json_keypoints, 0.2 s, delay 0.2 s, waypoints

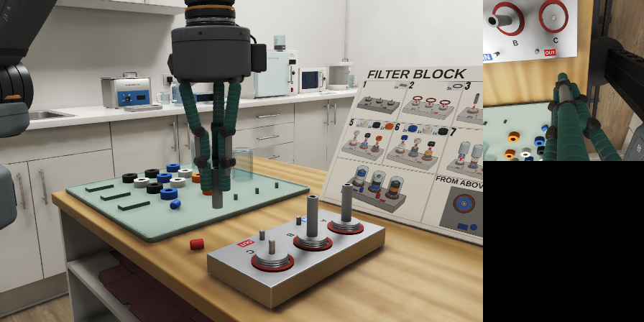R 364 -259 120, 0 0 -100, -76 -65 0, 13. Base. Camera 40 -687 267, 64 74 -22, 75 -66 -2
{"arm": {"points": [363.9, -259.4, 239.9, 376.7, -248.8, 119.9, 351.3, -270.2, 119.9]}, "base": [0.0, 0.0, 0.000]}

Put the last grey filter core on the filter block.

{"arm": {"points": [370.8, -347.4, 243.4, 382.4, -338.3, 123.4, 359.9, -357.3, 123.4]}, "base": [0.0, 0.9, 0.000]}
